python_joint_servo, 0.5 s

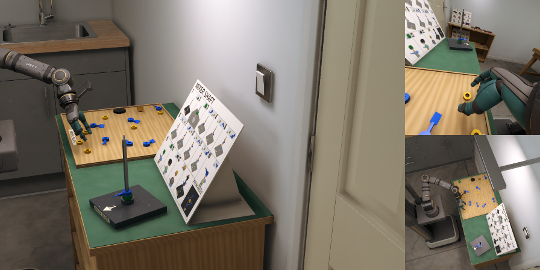R joints -91 74 -83 129 37 48 112, 403 -41 65, 46 -22 -86, -43 -90 0, 31, tips 12 9 105, 13 69 105, 6 37 62. Torso joints 506. Base. Camera 212 -1771 760, 30 87 -38, 94 -33 0
arm.servo_j([-1.581, 1.289, -1.455, 2.255, 0.653, 0.832, 1.951])
arm.gripper.move(0.031)
arm.move_thumb(0.012, 0.009, 0.105)
arm.move_index(0.013, 0.069, 0.105)
arm.move_middle(0.006, 0.037, 0.062)
torso.move(0.506)
base.move(0.000, 0.000, 0.000)

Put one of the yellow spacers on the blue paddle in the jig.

arm.servo_j([-1.582, 1.291, -1.440, 2.259, 0.661, 0.817, 1.951])
arm.move_thumb(0.013, 0.010, 0.105)
arm.move_middle(0.006, 0.037, 0.061)
